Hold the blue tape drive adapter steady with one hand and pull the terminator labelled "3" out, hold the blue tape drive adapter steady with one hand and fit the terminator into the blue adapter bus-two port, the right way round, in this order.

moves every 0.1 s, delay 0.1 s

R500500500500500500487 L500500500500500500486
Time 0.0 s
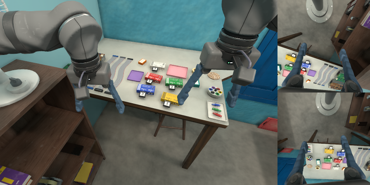C545 R547577317500600500400500506124e626535300 L468593323500600500400500506124e388530301

R500501502500502501500 L501501502
R499503505499504502474 L502502504501500500473
R498505510498508504500 L504504507502501500500
R496507513497511505464 L506506510503501500468
R495510517496515507500 L507508513504501499500
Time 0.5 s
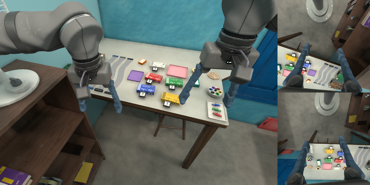C545 R547578318498600499401498510100e626536300 L469593324500600501400500506097e388530302

R495512520496517508486 L509509516505501499486
R494514525495520510500 L510510519506502499500
R493515528495521510486 L512511521506502499485
R493517532495522511500 L513513524506502499500
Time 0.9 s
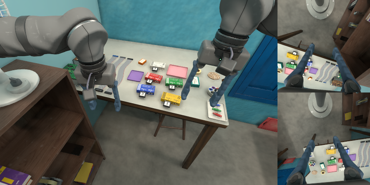C545 R545581324489599495405491529071e627542300 L472596329501600506400500508070e390531303

R491519535495522511500 L515515526506501499500
R491521539496522511500 L516517529506501499500
R490524542496522511500 L518518531507502499500
R489525545496522510500 L518519533507502499500
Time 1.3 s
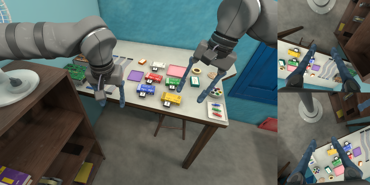C545 R542587335475597493417482552058e627549300 L476601337502599512400501509055e395533307

R488525545495522510500 L518520534507502499500
R488526546495522511500 L518520534507502499500
R487526546496522511500 L518520534507502499500
R487526546496522511500 L518520533507502499500
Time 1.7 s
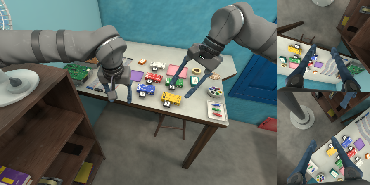C545 R538596350463593495435478572058e625557303 L482607348503598519401501512055e401537311

R487526546496522511500 L518520533506501499500
R486526545496522511500 L517521533506501499500
R486527545496522511500 L517521533506502498500e517520509
R485527544496522511500 L517522533507502498500e517522508
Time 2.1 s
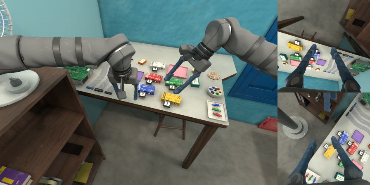C545 R534604365451587500458476587058e622565305 L488614359504597525401501513055e408542314

R485527544495523510500 L517522533507502499500
R484527544495523510500 L517523533507502499500
R484527544496522510500 L516523533507502499500
R482528543496522511500 L515524532507502499500
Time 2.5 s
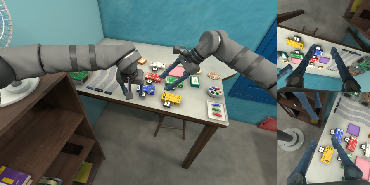C545 R529613380442581508484479596058e616574308 L494621370506595532401501516055e414548317

R482529543496522511500 L515524532507502499500
R481529540496523511500 L515524530507502499500
R481527538496523510500 L513523529507502499500
R481525534496522510500 L511522526506501499500
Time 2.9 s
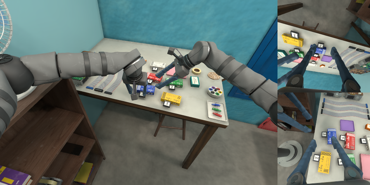C545 R524623394436575519511484598058e608582310 L499629381507592538402500518055e421555319

R482523530496520510500 L510521524506501499500
R483522526497518509500e478525500 L508520521506501499500
R483520522497517508500 L507518518505502499500
R484517518498515506500 L505516516505501499500
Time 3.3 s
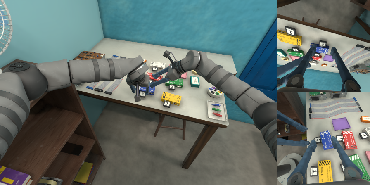C545 R518631404434569530535493594058e601590311 L503637389509589544402500519055e426561319

R486515515498513505500 L504514513504501499500
R489512512498510504500 L504512510
R490510508499508504500 L502509508502501499500
R493506505499505503500 L501507506
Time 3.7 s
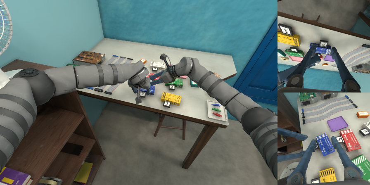C545 R513637410435566538549498587058e595596311 L504642394510587548402500521055e429565319

R496504502
L501501501501500500500
hold
L500500500
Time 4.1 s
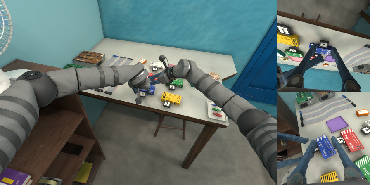C545 R512638411435564540553500585058e594597311 L504643395511587548402500521055e430566319

hold
R500501501 L500500500500500500496
R500505502500501500500 L500500500
R500511502
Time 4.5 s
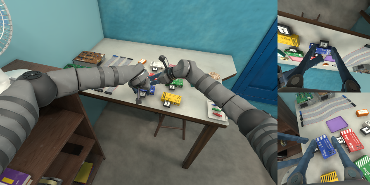C545 R512638411435564540553500585058e594598311 L504643395510587549402500521055e430566319

R500518502501501500500
R500521501 L500501501
R499521501 L501505504
R499518501 L501510507
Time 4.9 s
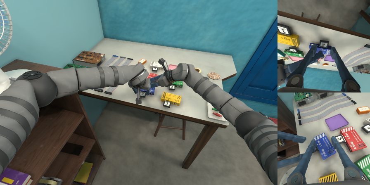C545 R512644412435564541554500584058e592599311 L504644395510587549402500521051e430566319

R500514500 L502518508
R500510499 L502522506e508518497
R499508498 L501523505
R500510500500501499497 L500521502
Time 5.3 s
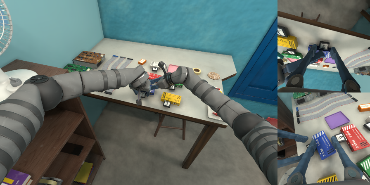C545 R511647412435564541553500585058e591601310 L505649398511587549402500521051e432570319

R500511500
R500512500 L500507500
hold
hold
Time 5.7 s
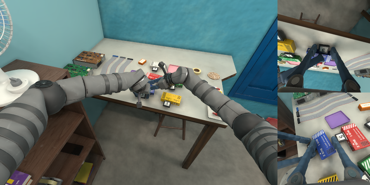C545 R511648412434564541554501584058e591601310 L505653398510587549402500521051e434574318

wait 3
R500511501
hold
L500501501
hold
hold
L500503501505500499500
L500504501509500498500
L499506501513500497500
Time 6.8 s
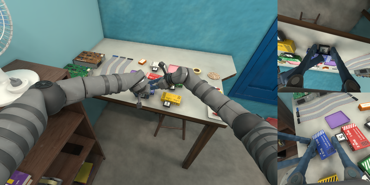C545 R511648412434564541554501584058e590601310 L505654398511585551402500521051e434574318

L500505501513500497500
L500505501509500497500e491506497
R500511501501500498500 L500506501505500498490
L500506501501500499490
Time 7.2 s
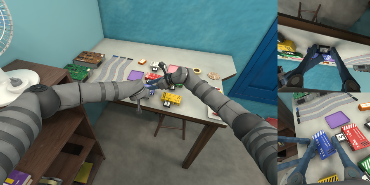C545 R512648412435564541554501584058e591601311 L505654398513577562402500521051e429577317

L500506501500500500490
hold
hold
L500506501499500500490
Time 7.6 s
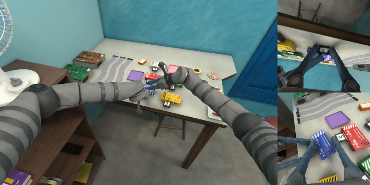C545 R511648412434564541554501584057e590601311 L505654398513577563402500521043e428576317

L500506501499500500490
L500506501499500499490
L500506501500500499490
hold
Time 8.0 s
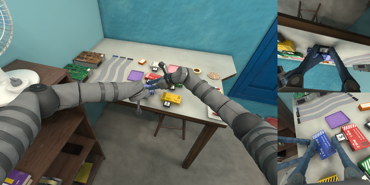C545 R511648412434564541554501584057e590601311 L505654398513577563402500520041e428576317

L502506501499500500490
L502506501499500500490
L501506500499501500490
R501511502 L501506498
R501511503502501498500 L500506496
R501511504 L500506494498501500500
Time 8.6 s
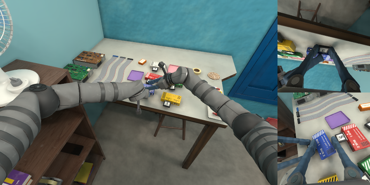C545 R511648412434563541554501584057e590601311 L505654398513577563402500520038e428576317

L500506492
R502511504 L499506489
R502511503 L499506487499500500500
R502511501 L499506485e493497500
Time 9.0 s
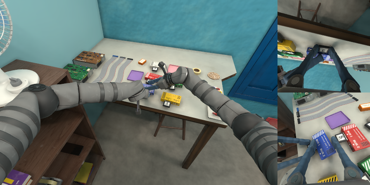C545 R511648412434563540553501585057e590601310 L504654398513576563402500521038e428576317

R501511500501501498500 L498506485e495494501
L498506488e496492501
L498506492e498493501
L499506494498500500500e499496501
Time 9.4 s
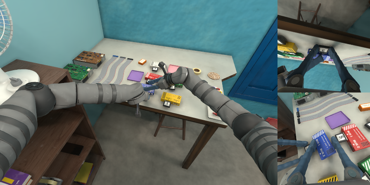C545 R511648412434563541553502585057e590601310 L504654394514576564402500521038e426574317

L499506496
hold
hold
R500508500501501499503 L500503499
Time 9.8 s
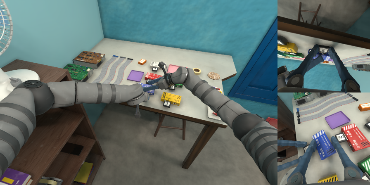C545 R511648412434563541553501584057e590602310 L504654393514576563402500521038e426573318

R500505501 L500500501498500501500
R500503501500501500500 L502499500497500501500
R500500502 L505499500497500501500
R500499502 L510498499497500501500
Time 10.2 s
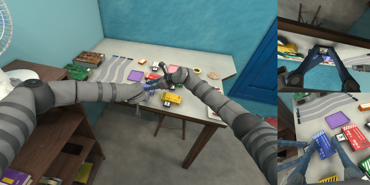C545 R511648412434563541554502584056e590602310 L504654393513578562402500521038e426572318

R500497502501500499497 L514497498496500501500
R501496501 L517497498496500502500
R501496500501501498496 L517497499495500502500
R502495499 L517498500495500502500
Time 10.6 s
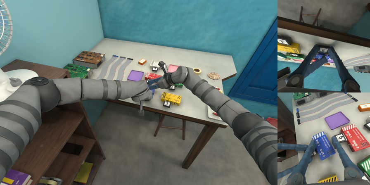C545 R511647412434563541554501584058e590601310 L509653393512580558402499521038e431571318

R501496499501501498500 L516498502496499501500
R501497499 L514498503497500501500
L511499503497500501500
hold
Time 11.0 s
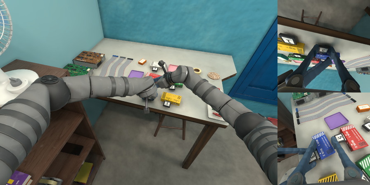C545 R512646412436564542555499584055e592601310 L514653393511583554402499521038e438570319

L503500501499500500500
hold
L500500500
hold
hold
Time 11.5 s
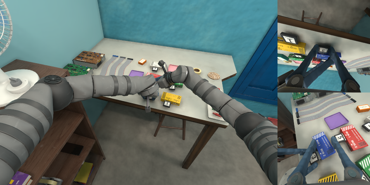C545 R512646412436564542555499584055e592600310 L515653393510584553402499521038e440570319

R500501499
R500502498499499500500
R500504498
R500505498
R500506499
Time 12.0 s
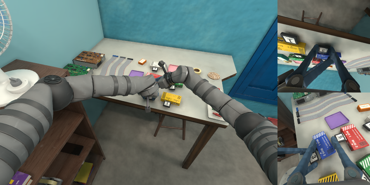C545 R512646411436564541554500584055e592601310 L515653393510584553402499521038e440570319

R500506499
R500506500
R500508500500500500496
R500510500
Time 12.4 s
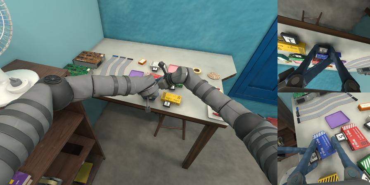C545 R512647411435564541554500584056e592601310 L515653394510584553402499521038e440570319

R500511500
hold
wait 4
L501499500499499500500
L502499500498499500500
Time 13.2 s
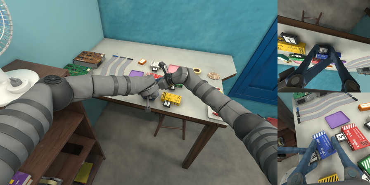C545 R512647411435564541554501584054e591601310 L515653394510584553402499521038e440570319

hold
L501500500
hold
hold
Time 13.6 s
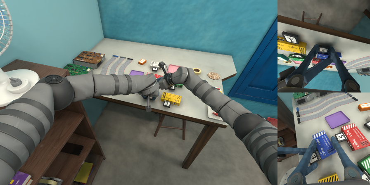C545 R512647411435564541554501584054e591601310 L515652393510585552402499520038e441570319

L500501500500500499500
L500501501501500499500
R500511499 L500501502
R500511498499501499500 L500501503
R500512497 L500501505501500500500
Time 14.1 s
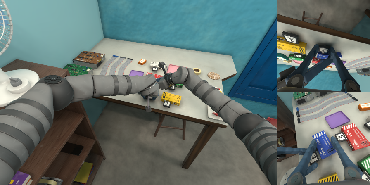C545 R512647411435564541554501584054e591601310 L515652394511584553402500520038e440570319

R500512496498501499500 L501501506
R499512494497501499500 L501501507
R499512493496502499500 L501500509501500499500
R498512491495502500500 L502500511502500499500
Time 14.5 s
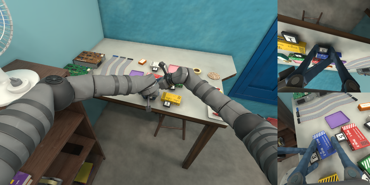C545 R512647412435564541554501584054e591601310 L516652394511584553402500520038e441570319

R498512490 L502500511
L502500511
R498512490495501500507
hold
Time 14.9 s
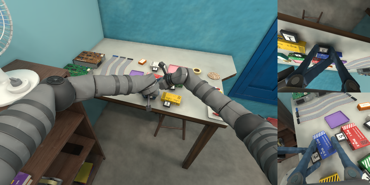C545 R512647411436564542555501583055e592601310 L516652395511584553402500520038e442570319

hold
R499513493
hold
hold
hold
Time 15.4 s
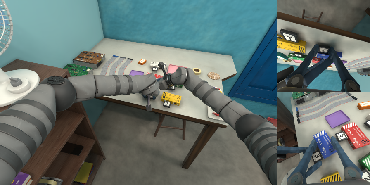C545 R512647410436564542556501583054e592601310 L516652396511584553402500520038e442570319

R500506498498499500500 L500500504500500500500
R501501501500499500500 L500500501499500501500
R501502503501498500500 L500500500
R501504504
R501507504501498499500 L500501498
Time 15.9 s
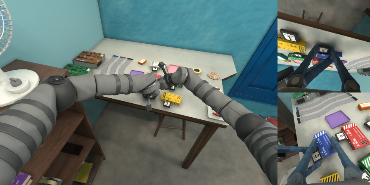C545 R512647411435564542555501584052e592601309 L516652396510584553402500520038e443570319

R501507503 L500501498499499500500
R500500500500500500500 L500500500500500500500
R500500500
hold
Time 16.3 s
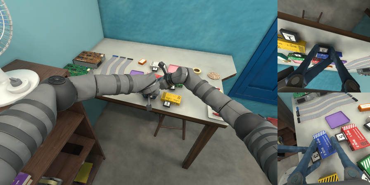C545 R512647411435564541554500584052e592601310 L516652396510584553402500520038e443570319

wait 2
R500501500
R500504500
R500507500
R500508501 L500500499500500501500
R501508503 L499500498
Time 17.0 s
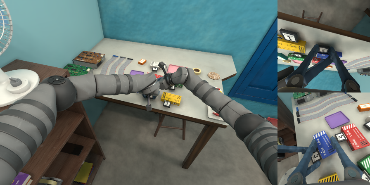C545 R512647411435563542554500584052e592601310 L516652396510584553402500520038e443570319

R501508503500499499500
hold
hold
hold
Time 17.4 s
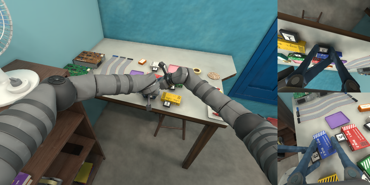C545 R512647411435563541553499585052e592601310 L516652396510584553402499520038e443570319

R501504501500500500500 L500500499
R500501500 L500500500500500500511
R500499500
R500497500 L500499500
R501493499 L499494500
R502487499 L499487498
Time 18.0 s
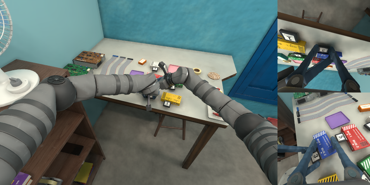C545 R512647411435564541553500585052e592601310 L516652396510584553402499520045e442570319

R505478497 L499477496
R507469496500500500524 L499469493
R511464494 L498464491
R511464492 L497464489500500500520
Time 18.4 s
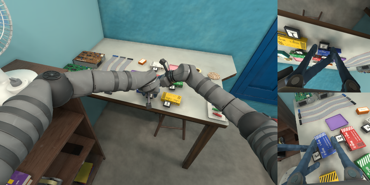C545 R513641410435563542553499585052e595599310 L516646394510584553402499520049e440565320

R511469493 L497469489
R509476494 L498476491
R506486496 L498486494
hold
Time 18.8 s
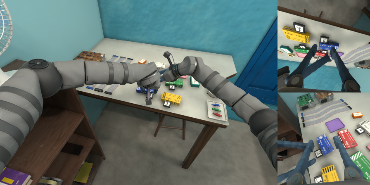C545 R517630408435564542554499584076e601594309 L515635391510584553402499520052e436557320

L500498499
hold
hold
hold
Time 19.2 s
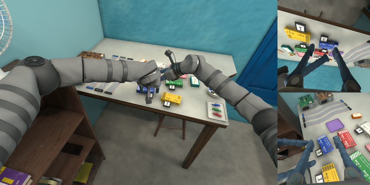C545 R517629408435564541553500585076e602594309 L515633390510584553402499520069e436556320

hold
hold
hold
hold
L500500499
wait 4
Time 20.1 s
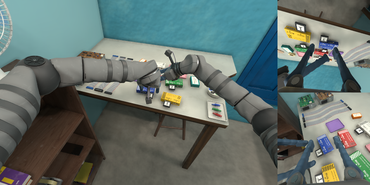C545 R517629408435564541553500585076e602594309 L515633390510584553402499520069e436556320

hold
hold
hold
hold
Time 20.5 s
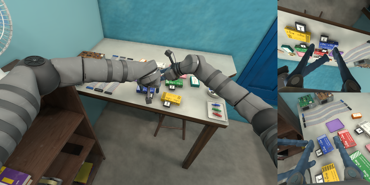C545 R517629408435564541553500585076e602594309 L515633390510584553402499520069e436556320

hold
hold
hold
hold
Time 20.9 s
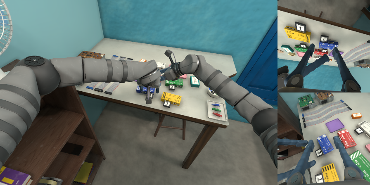C545 R517629408435564541553500585076e602594309 L515633390510584553402499520069e436556320

done
